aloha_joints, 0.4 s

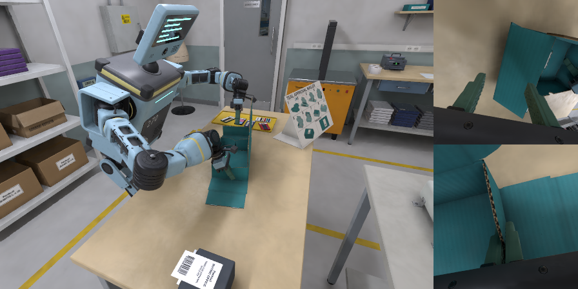R joints 101 38 -93 115 -136 76 -103, 522 -125 21, 48 6 -88, 11 -99 -1, 2. L joints 102 64 -76 114 -78 68 -126, 469 217 124, 6 -51 -86, 11 -85 51, 60. Torso joints 397. Base. Camera 690 -885 650, -26 82 -51, 96 29 -2
[1.789, 1.109, -1.328, 1.992, -1.361, 1.183, -2.208, 0.54, 1.758, 0.655, -1.618, 2.005, -2.366, 1.325, -1.793, 0.02, 0.397, 0.000, 0.000, 0.000]

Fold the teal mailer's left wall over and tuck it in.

[1.693, 1.080, -1.344, 1.968, -1.393, 1.065, -2.249, 0.54, 1.752, 0.657, -1.621, 2.002, -2.374, 1.316, -1.792, 0.00, 0.397, 0.000, 0.000, 0.000]
